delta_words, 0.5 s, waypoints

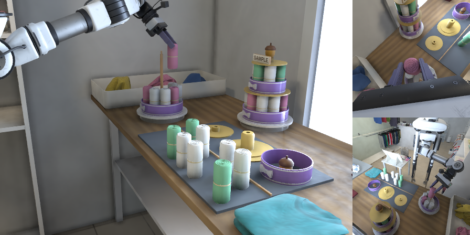R -14 147 1400, 65 75 -14, -20 -2 -98, 40. Base. Camera 449, 0 31 95, 100 0 0

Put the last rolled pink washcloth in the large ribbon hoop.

R left 40 down 53 away 57 cw 1 tipright 1 close 10
